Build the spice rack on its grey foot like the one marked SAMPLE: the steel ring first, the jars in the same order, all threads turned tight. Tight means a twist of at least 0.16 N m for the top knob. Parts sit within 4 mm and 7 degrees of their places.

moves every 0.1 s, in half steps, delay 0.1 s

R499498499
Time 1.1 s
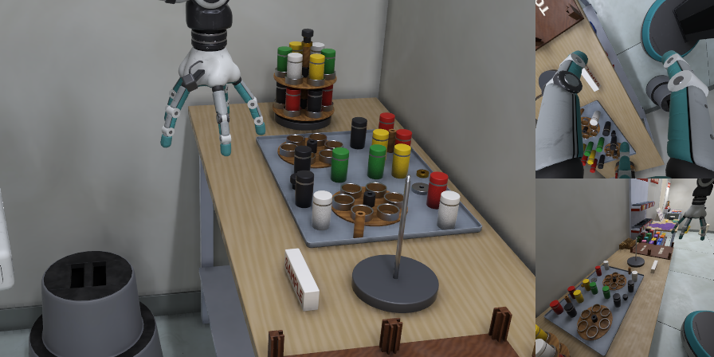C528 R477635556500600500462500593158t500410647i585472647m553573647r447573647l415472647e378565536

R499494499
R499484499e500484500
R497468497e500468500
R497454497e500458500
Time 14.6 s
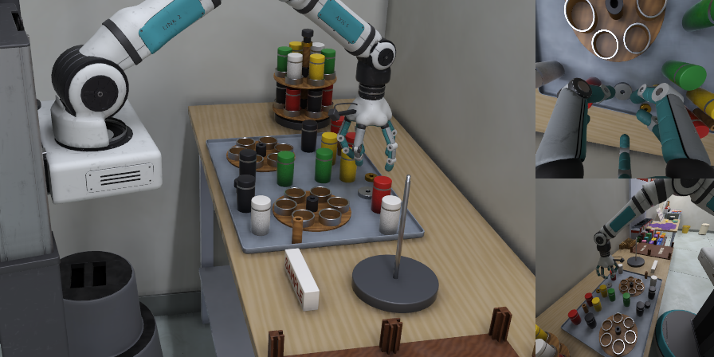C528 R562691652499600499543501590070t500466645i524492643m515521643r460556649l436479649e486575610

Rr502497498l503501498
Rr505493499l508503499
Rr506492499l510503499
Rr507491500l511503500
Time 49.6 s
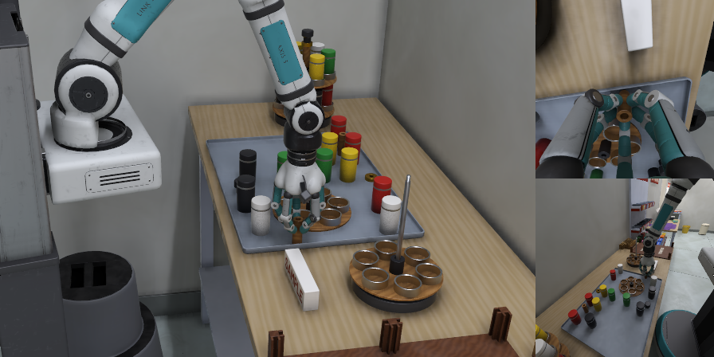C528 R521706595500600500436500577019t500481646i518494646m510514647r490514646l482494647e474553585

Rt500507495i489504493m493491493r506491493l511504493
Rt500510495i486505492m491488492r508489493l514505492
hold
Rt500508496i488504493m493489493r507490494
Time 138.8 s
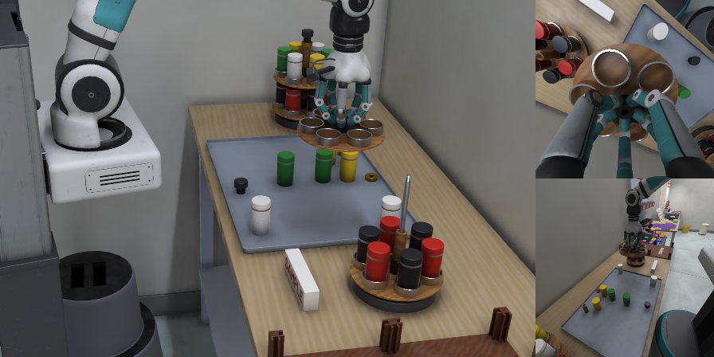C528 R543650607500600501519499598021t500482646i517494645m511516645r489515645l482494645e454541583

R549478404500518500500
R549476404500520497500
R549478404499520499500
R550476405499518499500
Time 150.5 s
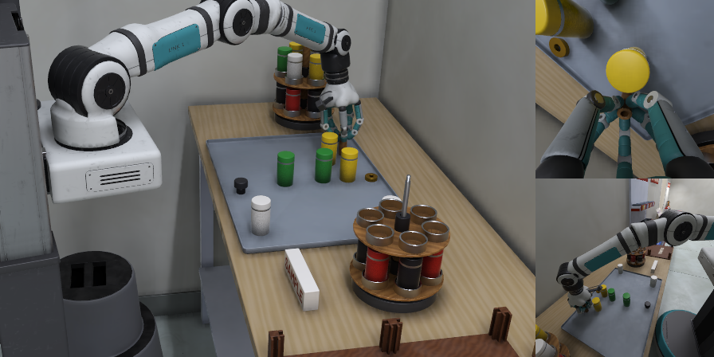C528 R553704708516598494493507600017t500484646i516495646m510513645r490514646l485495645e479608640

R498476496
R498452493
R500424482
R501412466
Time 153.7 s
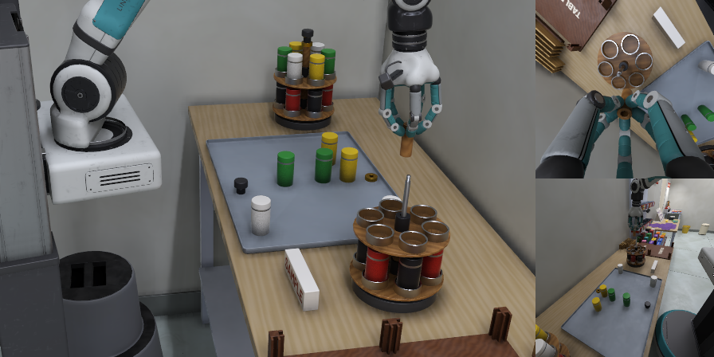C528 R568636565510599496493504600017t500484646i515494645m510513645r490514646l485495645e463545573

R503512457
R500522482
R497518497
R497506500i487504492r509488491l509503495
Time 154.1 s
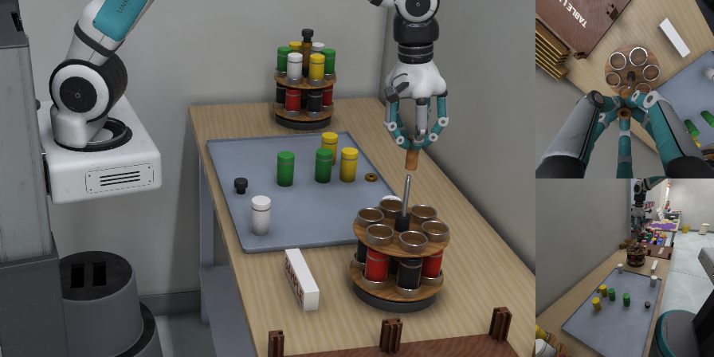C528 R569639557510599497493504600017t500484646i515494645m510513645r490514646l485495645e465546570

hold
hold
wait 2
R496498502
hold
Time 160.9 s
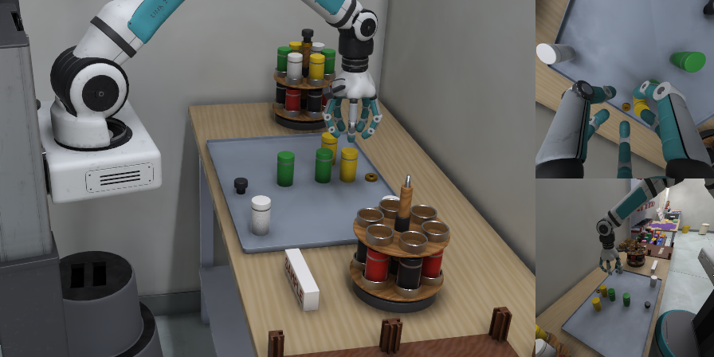C528 R551677655502600498507502600052t500466647i532490647m520528647r480528647l468490647e475561608

R479532595503504500500
R479532595501504501500
R479532595501504501500
R482530592501504501500
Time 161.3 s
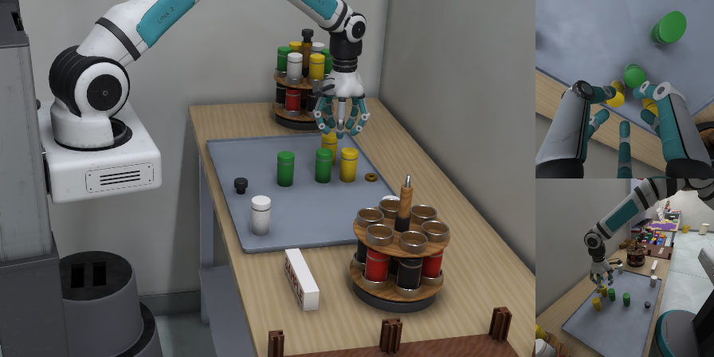C528 R547684676501600498511501599052t500466647i532490647m520528647r480528647l468490647e477570619

R484526580501504501500
R486522566503504500500
R490516547503502500500
R492510530
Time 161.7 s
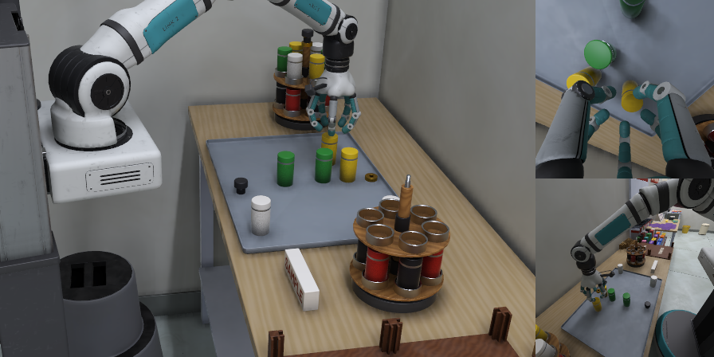C528 R544690693500600499513501599052t500466647i532490647m520528647r480528647l468490647e478582628

R495504514
hold
hold
hold
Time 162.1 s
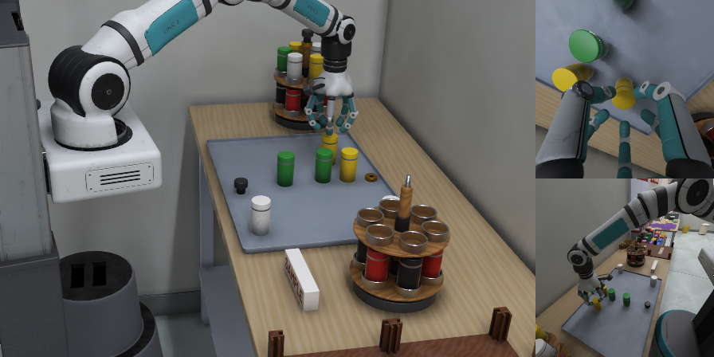C528 R544691696500600499513501599052t500466647i532490647m520528647r480528647l468490647e478585631

hold
hold
R501496496
hold
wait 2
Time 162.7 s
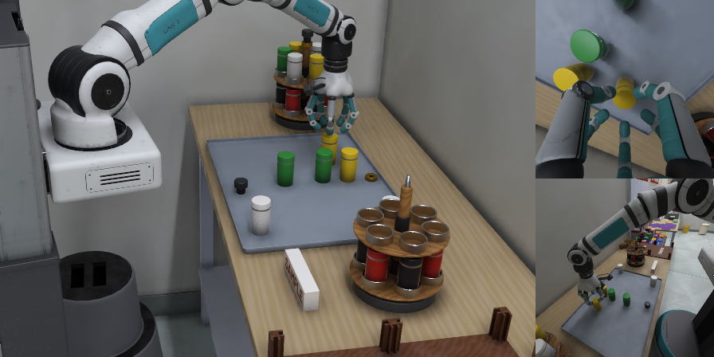C528 R544691696500600499513501599052t500466647i532490647m520528647r480528647l468490647e478585631

R497516497501502501500
R496532496t500503500i498500500m499499500r501498500l501501500
R497536494t500506500i495501500m497496500r503496500l505502500
R498526496r503496500
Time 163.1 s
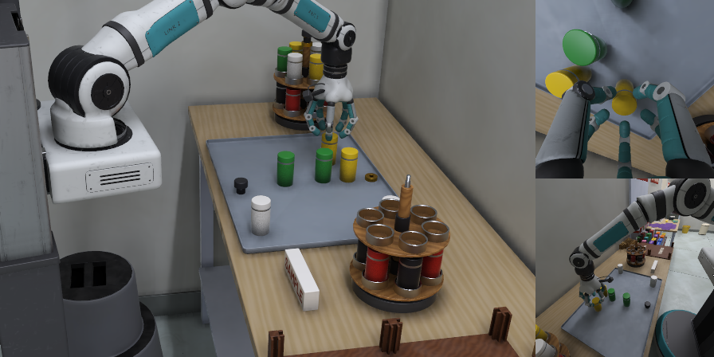C528 R544696695499600500514500599051t500467647i531490647m520527646r480527647l468490647e478587631

R498514496t500505500i495502500m497496500r503496500l505501500
Rt500503499i497501499m498498499r502497499l502501499
Rt500507497i491503496m494492496r506492496l509503496
Rt500502500i498501500m499498500r502498500l503501500
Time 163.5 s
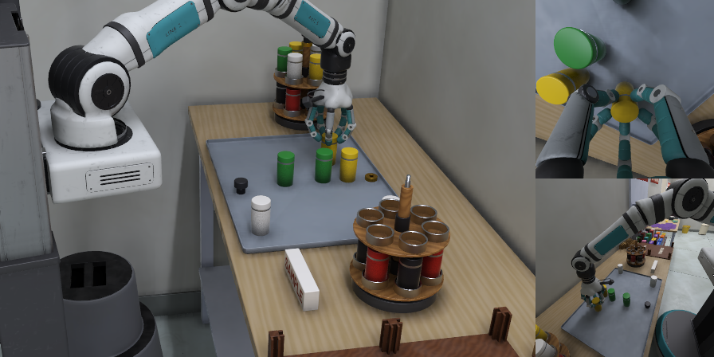C528 R543699695499600500514500599040t500473647i526491646m517523646r483523647l473492646e479588631

Rt500501500m500500501r501499500l501500500
Rt500506498i492503497m495494497r505493497l507502497
R499498499t500512494i484505492m490486492r510486491l516505492
Rt500514493i480506489m488483489r512482489l519506490
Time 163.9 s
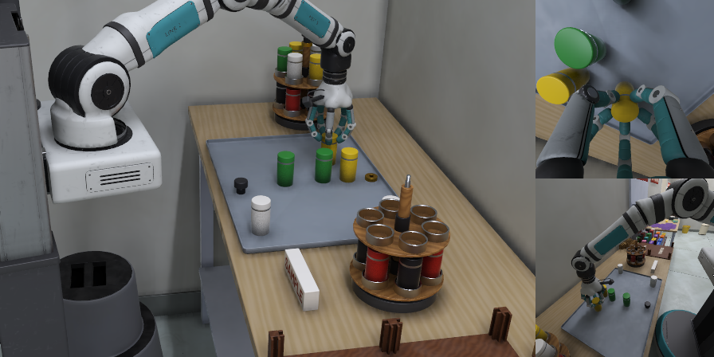C528 R543698695499600500514500599037t500474646i525492646m516522646r484522646l475492646e479588631

hold
Ri482506490m489485491r511484490
hold
hold
R498474496
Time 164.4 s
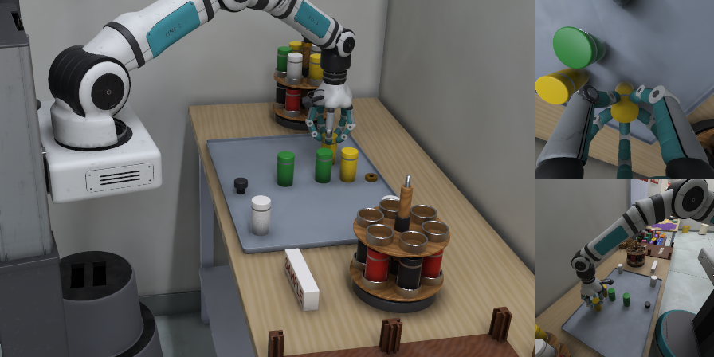C528 R543699695499600500514500599035t500475646i524492645m515521645r485521646l476492645e479588632

R500448494
R501418487
R503404476
R508400456500502500500
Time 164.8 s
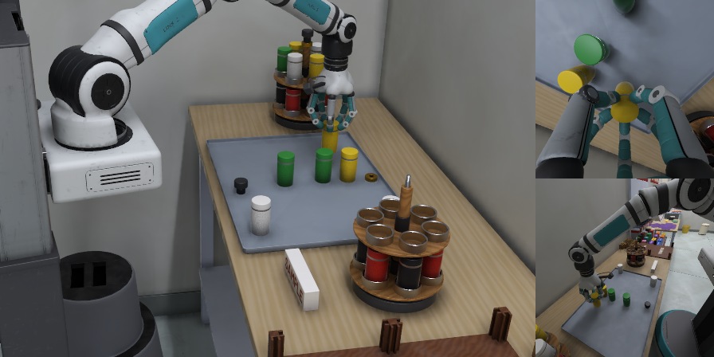C528 R544687694500600500514500599035t500475646i524492645m515521645r485521646l476492645e477583630

R512410436
R514428416500502500500
R518446403500502500500
R519462393500504500500
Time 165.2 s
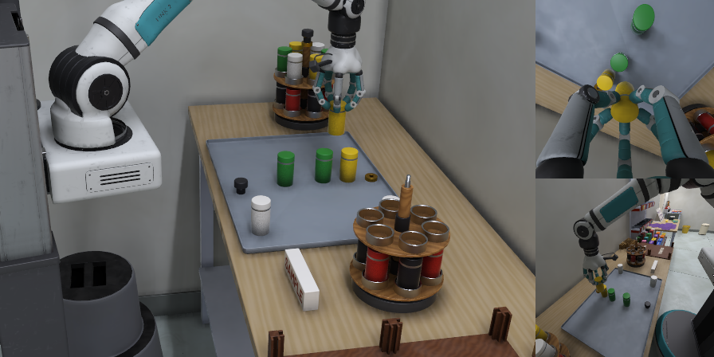C528 R546670679500600501515499599035t500475646i524492645m515521645r485521646l476492645e474569620

R518472390
R518478390
R520480389499502501500
R520480389499504501500
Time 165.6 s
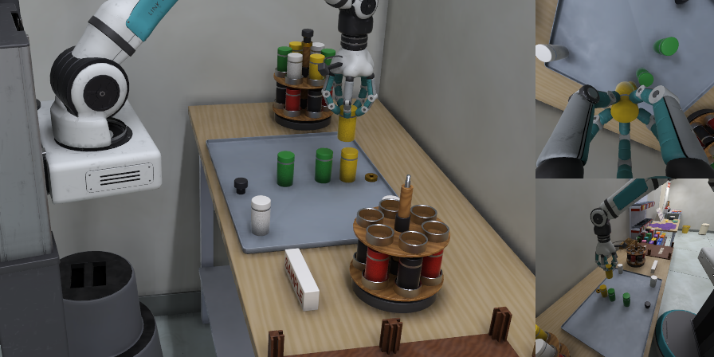C528 R550665657500600501517499599035t500475646i524492645m515521645r485521646l476492645e472559608

R520480389
R520478389499502499500
R520478389499504499500
R520480389
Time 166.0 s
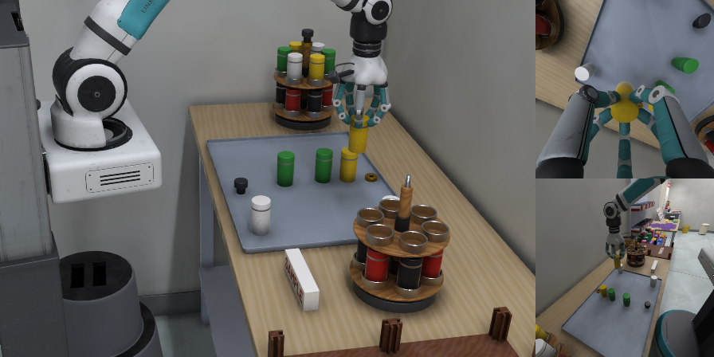C528 R554661633500600500519500598035t500475646i524492645m515521645r485521646l476492645e471553597

R520480389500502500500
R521478390500502500500
R518480390500504500500
R518480390
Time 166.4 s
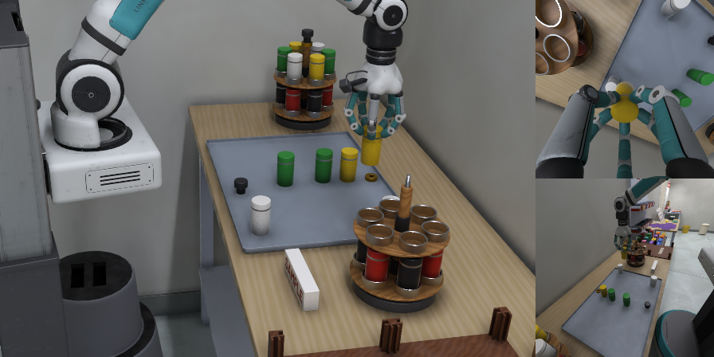C528 R559657610500600501521499598035t500475646i524492645m515521645r485521646l476492645e470550588

R520480389497502500500
R521480390497502500500
R520482394500504500500
R515492409
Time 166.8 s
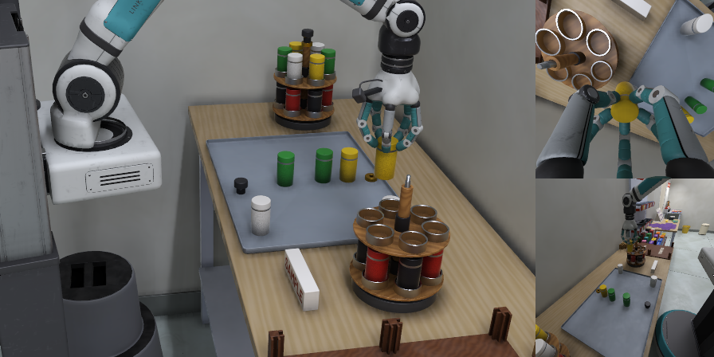C528 R563653587500600500523500597035t500475646i524492645m515521645r485521646l476492645e470549579

R510504426
R506520454
R503526481
R498518496
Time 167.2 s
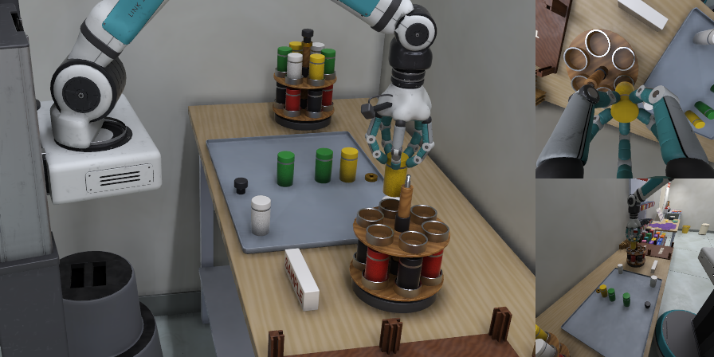C528 R565655573500600501524499597035t500475646i524492645m515521645r485521646l476492645e472551574

hold
hold
hold
hold
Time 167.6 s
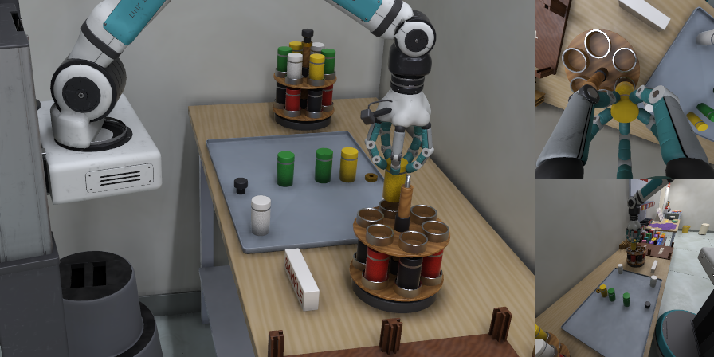C528 R565657573500600501524499597035t500475646i524492645m515521645r485521646l476492645e473551574

hold
R499498501
hold
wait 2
R497512500
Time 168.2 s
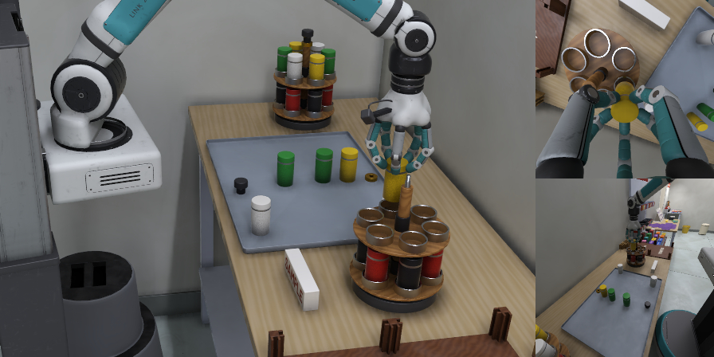C528 R565657573500600501524499597035t500475646i524492645m515521645r485521646l476492645e473551574

R497526500499502499500
R497532500
R500526500497500500500
R497522500
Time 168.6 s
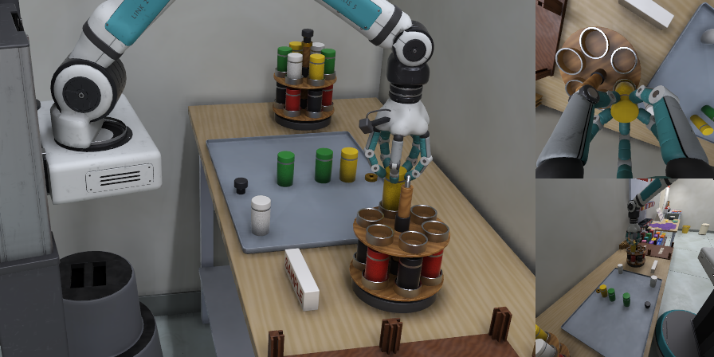C528 R565663574500600500525500597035t500475646i524492645m515521645r485521646l476492645e475552574

R497516500t500510495i486505493m492489494r508488494l514505493
Rt500504498i495502498m497496498r503496498l505502498
Rt500499500i501500500m500501500r500501500l499500500
R499498499
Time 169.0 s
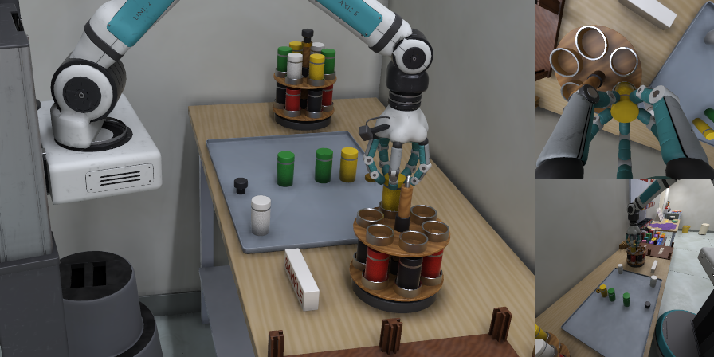C528 R565666574500600499525501597037t500474646i525492646m516522646r484522646l475492646e476554574

Rt500499500m501500500r500500499
Rt500499500i501500500m500500499r500500499l499500500
Rt500497500i502499500m502502500r498502500l497499500
Rt500494500i505498500m503504500r497504500l495498500
Ri505498500m503505500l495498500
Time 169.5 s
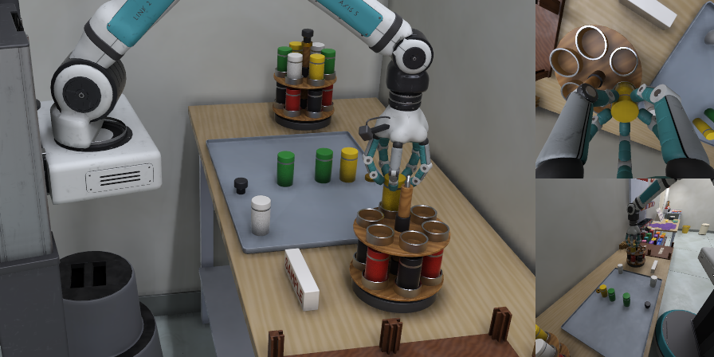C528 R565666574500600499525501597042t500472646i527491646m517524646r483524646l473491646e476554574

Rm502503501r498502501
Rr499501501l498499501
hold
hold
R497480500t500499500i501500500r500501500
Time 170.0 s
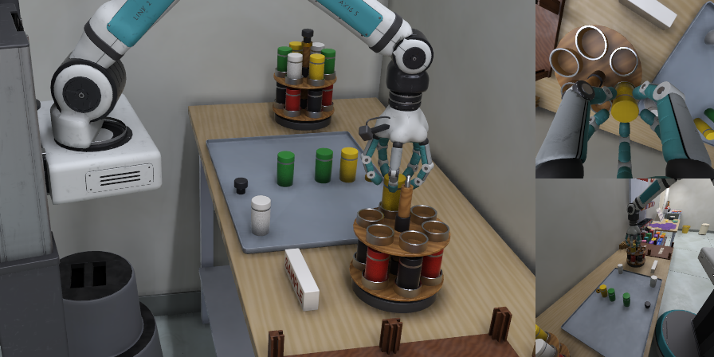C528 R565666574500600499525501597051t500467646i531489646m520527647r480527647l468489647e476554574

R499460504
R504444525501498499500
R507448549500496500500
R511478574500494500500
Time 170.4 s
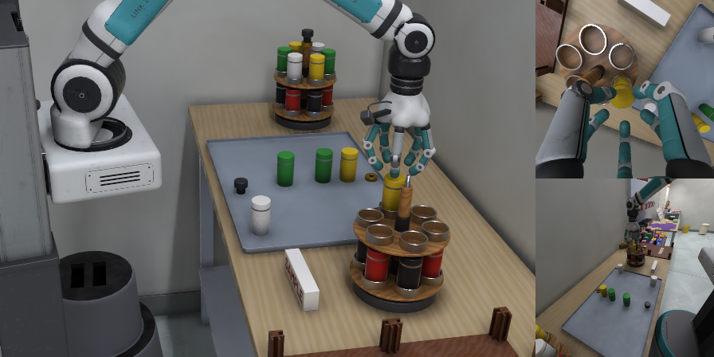C528 R566657577500600499524501597052t500466646i532489646m520527647r480528647l468489647e474552575

R514514588500492500500
R515538591503492500500
R514546586503492500500
R511558574501492499500
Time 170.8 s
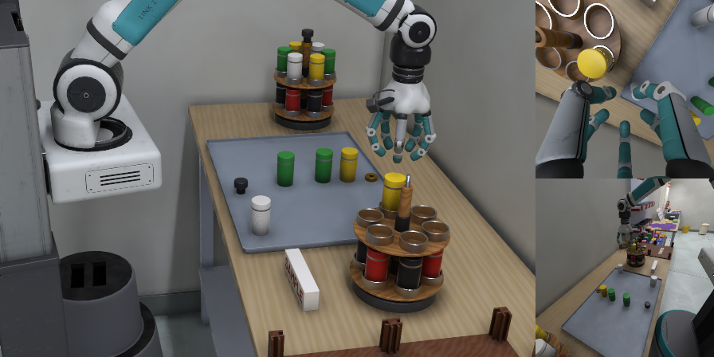C528 R570661595500600500518500598052t500466646i532489646m520527647r480528647l468489647e477555582

R510570566501492499500
R507580552
R505582537
R501576520
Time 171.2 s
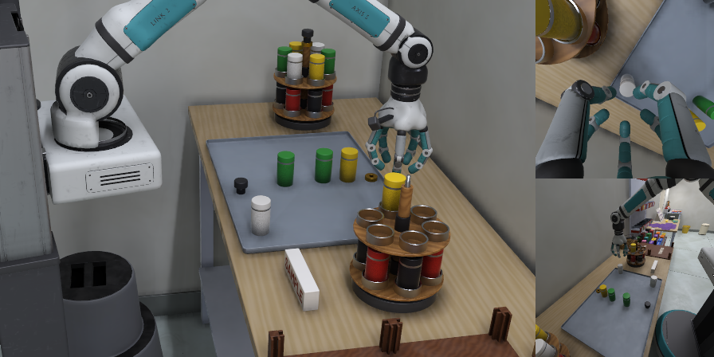C528 R572677609500600500514500599052t500466646i532489646m520527647r480528647l468489647e484563588

R500564508
R499548501
R499532499
R499516499
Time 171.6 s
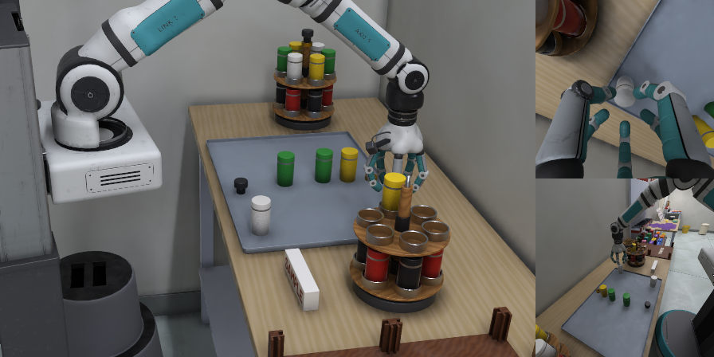C528 R572690611500600500514500599052t500466646i532489646m520527647r480528647l468489647e490569591

hold
hold
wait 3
R498498496
hold
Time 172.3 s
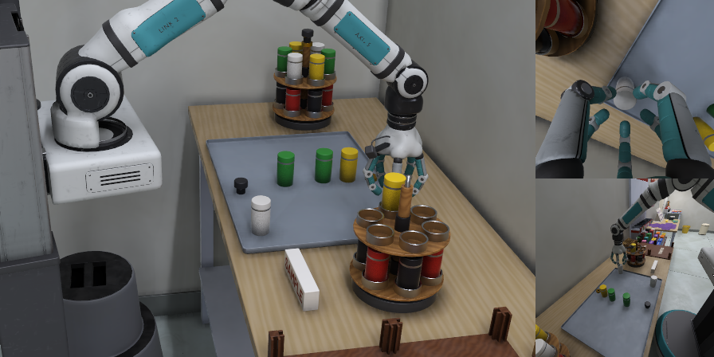C528 R572691611500600500514500599052t500466646i532489646m520527647r480528647l468489647e490570591

hold
hold
R499514501
R499530501t500501501m499499500r501498500l502501500
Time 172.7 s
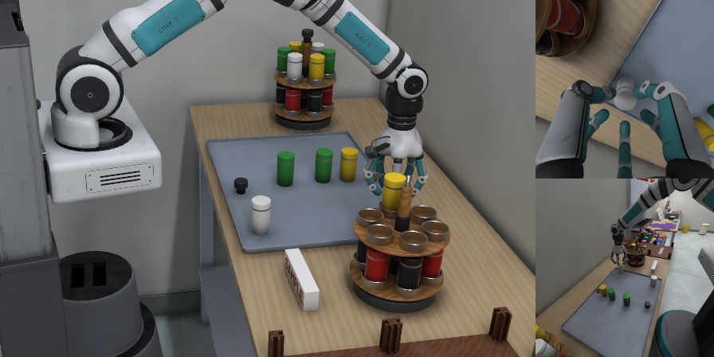C528 R572691610500600500514500599052t500466646i532489646m520527647r480528647l468489647e490570591

R499536501t500504501i496501501m497496500r503495500l505502500
R500528500
R497516500t500506500m497496500r503496500l505502500
Rt500502499i498501499m499499499r501498499l502501499
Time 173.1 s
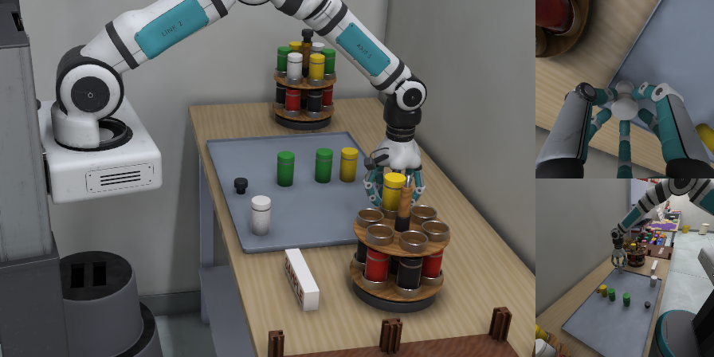C528 R572698611500600500514500599044t500470647i529490647m517524647r483524647l472491647e493574592

Rt500506497i492503497m496494497r505494497l508502497
Rt500511496i485505494m491488494r509488494l514504494
Rt500516493i480507490m488483490r513483490l520506490
Rl519506490
